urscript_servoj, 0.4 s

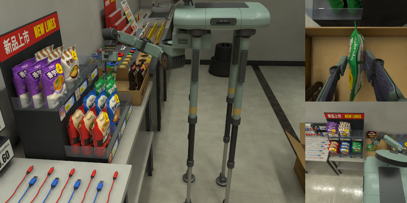R joints 59 86 -63 126 -70 95 -19, 586 83 932, 0 34 -94, 100 0 0, 39. Torso joints 600. Base. Camera 122 1597 1568, 13 -88 -46, -99 -13 -3
servoj([1.0325, 1.5021, -1.0996, 2.2060, -1.2136, 1.6596, -0.3300])
rq_move(171)
set_torso([0.600])
set_base([0.000, 0.000, 0.0000])

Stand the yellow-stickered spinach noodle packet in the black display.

servoj([1.0138, 1.5564, -1.0311, 2.1686, -1.1415, 1.6880, -0.3123])
rq_move(178)
